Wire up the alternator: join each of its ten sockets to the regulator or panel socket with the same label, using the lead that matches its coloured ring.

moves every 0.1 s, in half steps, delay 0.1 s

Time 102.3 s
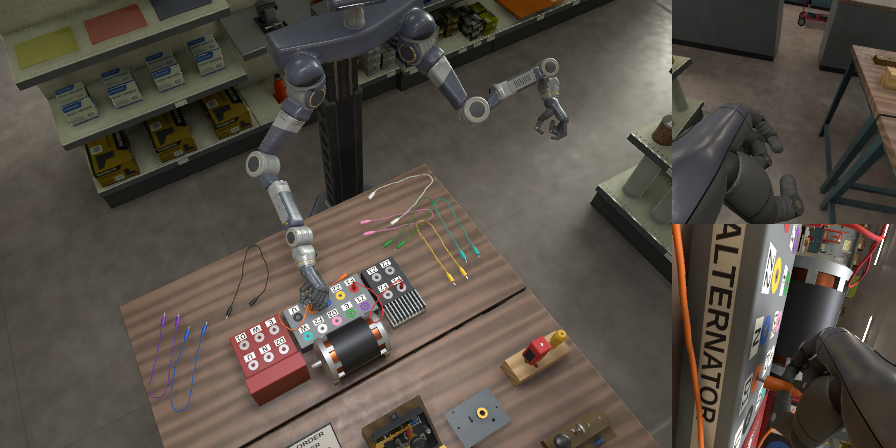C557 R455879405464550421589494455001t517535606i519557608m507545563r490543556l478542551e414841524 L662847551460573445419500559014t517474606i517432608m506456574r490460566l479461559e596825564

R503502508500500502500t504519488i504482489
R503502508t504520487i504482488
R501504506t504521487i504481487
R499508504
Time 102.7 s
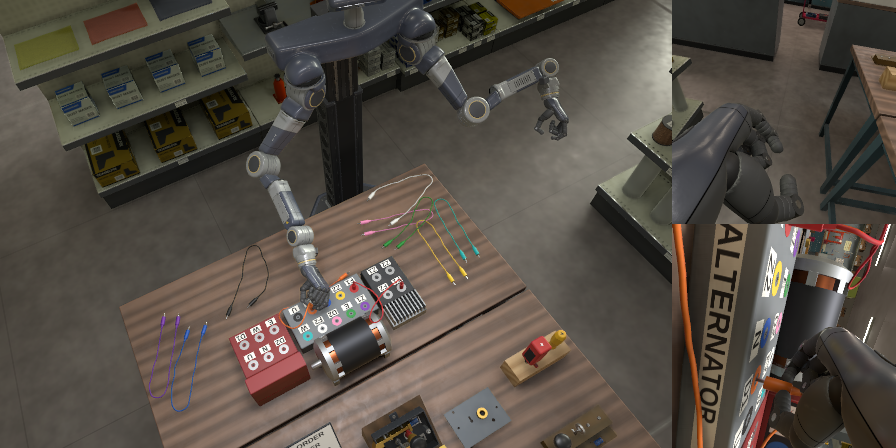C557 R455879406463549421589495455001t517535606i518557608m507545563r490543556l478542551e414842525 L662847551460573445419500559014t517474606i517432608m506456574r490460566l479461559e596825564

R499512504502500500500
R499510504
hold
R499506504
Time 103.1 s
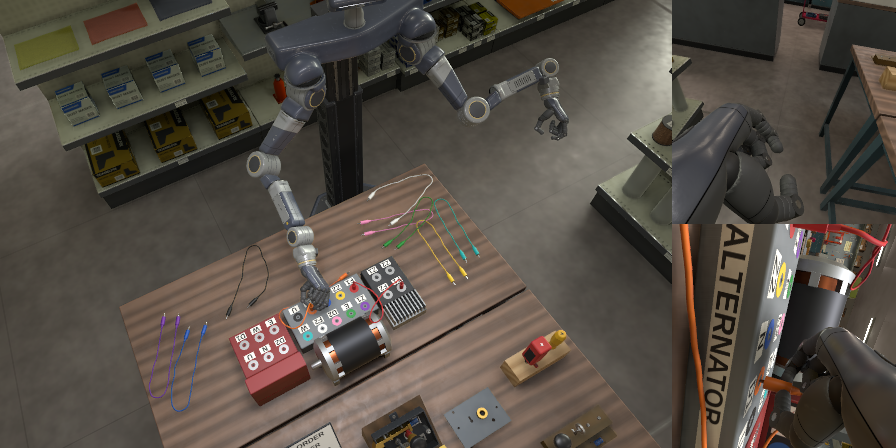C557 R455880406463550421589495455001t517535606i519557608m507545563r490543556l478542551e414842525 L662847551460573445419500559014t517474606i517432608m506456574r490460566l479461559e596825564

hold
hold
hold
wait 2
R498504502t502513493i502487493
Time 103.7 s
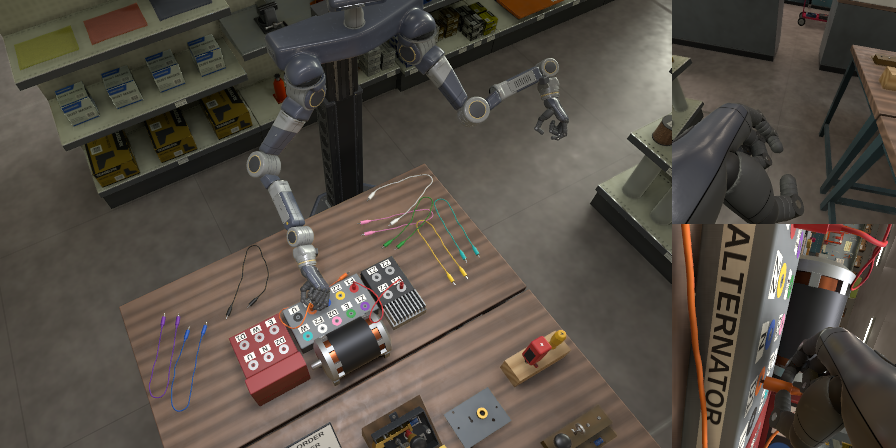C557 R455880406463550421589495455001t517535606i519557608m507545563r490543556l478542551e414842525 L662847551460573445419500559014t517474606i517432608m506456574r490460566l479461559e596825564

R500502502t500502499i500497499
R498500502t500499500i500501500
R496496503500500502500t500497500i498502499
R496478501503500506500t500496501i499503499
